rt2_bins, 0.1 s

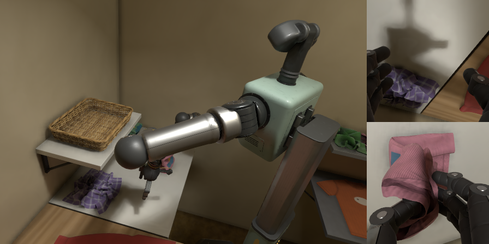R 539 80 928, 23 16 -96, 80 54 28, 1, tips 0 -7 144, 23 14 146, 0 11 150, -23 14 146. L 373 357 947, 17 12 -98, -77 63 -6, 95, tips 0 57 145, 23 -55 146, 0 -55 146, -23 -55 146. Base. Camera -250 872 1833, 56 -64 -53, -69 -71 13

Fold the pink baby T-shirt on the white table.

0 127 128 125 128 130 128 255 128 128 128 128 128 128 128 128 128 128 128 128 128 128 128 128 128 128 62 128 128 128 128 128 128 128 128 128 128 128 128 128 128 128
